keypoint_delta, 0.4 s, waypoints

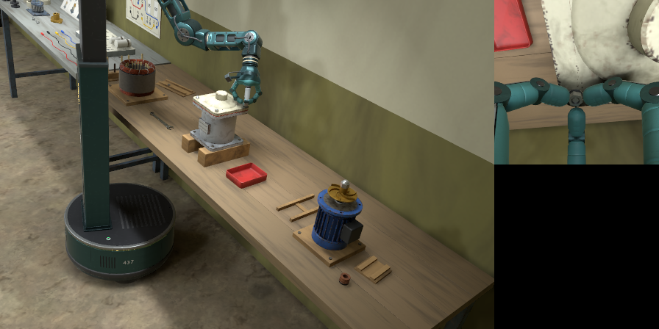R 93 759 1734, 0 100 1, -4 -1 100, 17, tips 0 -17 136, 14 8 136, -15 8 136. Base. Camera 986, 7 51 86, 99 -13 0

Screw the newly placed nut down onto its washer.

R498500501531499506472500488t500500501i501500500m501500500 B500500500
